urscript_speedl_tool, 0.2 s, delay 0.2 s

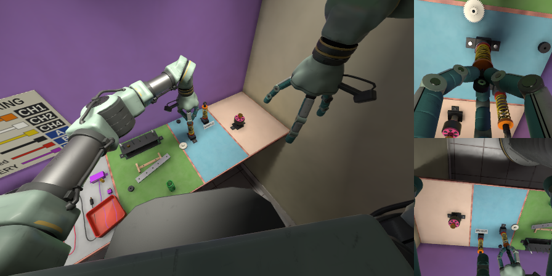R 227 292 292, 0 100 0, -99 0 -15, 142, tips 0 -82 147, 71 41 147, -71 41 147. L -81 523 498, 0 100 -1, -93 0 35, 7, tips 0 10 146, 12 -6 146, -9 -5 146. Base. Camera 666, 0 80 60, 100 0 0

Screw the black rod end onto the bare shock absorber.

speedl(in_tool([0.000, 0.000, 0.000, 0.00, 0.00, 0.00]), a=5) # right
rq_move(0) # right
set_thumb([0.000, 0.000, 0.000]) # right
set_index([0.000, 0.000, 0.000]) # right
set_middle([0.000, 0.000, 0.000]) # right
speedl(in_tool([-0.002, 0.001, 0.021, 0.00, 0.00, 0.00]), a=5) # left
rq_move(255) # left
set_thumb([0.000, 0.000, 0.000]) # left
set_index([0.000, 0.000, 0.000]) # left
set_middle([0.000, 0.000, 0.000]) # left
set_base([0.000, 0.000, 0.00])
